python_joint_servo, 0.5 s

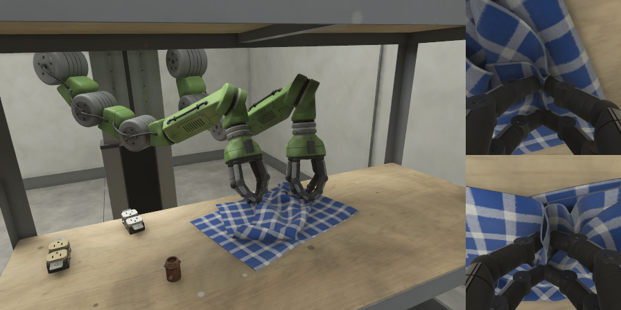R joints -48 39 15 61 122 116 92, 568 223 979, 47 2 -88, -5 100 0, 0, tips 18 -4 148, 18 12 148, -18 5 147, -18 -4 148. L joints 20 14 50 54 59 -136 -71, 605 356 975, 23 -6 -97, 25 97 0, 0, tips 19 5 148, 18 -10 148, -18 -4 147, -18 5 147. Torso joints 722. Camera 1174 -61 1298, -89 34 -30, 37 93 -4
right.servo_j([-0.844, 0.673, 0.268, 1.067, 2.126, 2.019, 1.606])
right.gripper.move(0.000)
right.move_thumb(0.018, -0.004, 0.148)
right.move_index(0.018, 0.012, 0.148)
right.move_middle(-0.018, 0.005, 0.147)
right.move_ring(-0.018, -0.004, 0.148)
left.servo_j([0.355, 0.248, 0.880, 0.945, 1.033, -2.374, -1.237])
left.gripper.move(0.000)
left.move_thumb(0.019, 0.005, 0.148)
left.move_index(0.018, -0.010, 0.148)
left.move_middle(-0.018, -0.004, 0.147)
left.move_ring(-0.018, 0.005, 0.147)
torso.move(0.722)

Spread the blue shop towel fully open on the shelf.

right.servo_j([-0.832, 0.584, 0.343, 1.168, 2.112, 2.065, 1.470])
right.move_thumb(0.018, 0.032, 0.121)
right.move_index(0.018, -0.036, 0.111)
right.move_middle(-0.018, -0.039, 0.110)
right.move_ring(-0.018, 0.043, 0.107)
left.servo_j([0.364, 0.193, 0.948, 0.998, 1.065, -2.410, -1.248])
left.move_thumb(0.019, -0.031, 0.122)
left.move_index(0.018, 0.039, 0.109)
left.move_middle(-0.018, 0.040, 0.109)
left.move_ring(-0.018, -0.039, 0.110)
